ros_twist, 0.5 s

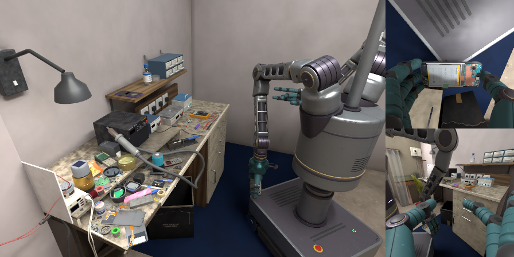R 501 -145 880, 0 100 1, 100 0 0, 74, tips 0 -53 232, 37 161 210, 0 50 235, -37 164 207. L 287 231 385, 0 0 -100, -80 60 0, 160, tips 0 99 232, 37 -88 234, 0 -89 234, -37 -87 234. Camera -701 1115 1503, 81 -34 -47, -39 -92 -1

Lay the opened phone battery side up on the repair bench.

right_twist: {linear: {x: -0.001, y: 0.000, z: 0.092}, angular: {x: 0.00, y: 0.00, z: 0.00}}
right_gripper: {position: 0.074}
right_thumb: {thumb_x: 0.000, thumb_y: 0.000, thumb_z: 0.000}
right_index: {index_x: 0.000, index_y: 0.000, index_z: 0.000}
right_middle: {middle_x: 0.000, middle_y: 0.000, middle_z: 0.000}
right_ring: {ring_x: 0.000, ring_y: 0.000, ring_z: 0.000}
left_twist: {linear: {x: 0.001, y: 0.000, z: 0.094}, angular: {x: 0.00, y: 0.00, z: 0.00}}
left_gripper: {position: 0.145}
left_thumb: {thumb_x: 0.000, thumb_y: 0.000, thumb_z: 0.000}
left_index: {index_x: 0.000, index_y: 0.000, index_z: 0.000}
left_middle: {middle_x: 0.000, middle_y: 0.000, middle_z: 0.000}
left_ring: {ring_x: 0.000, ring_y: 0.000, ring_z: 0.000}
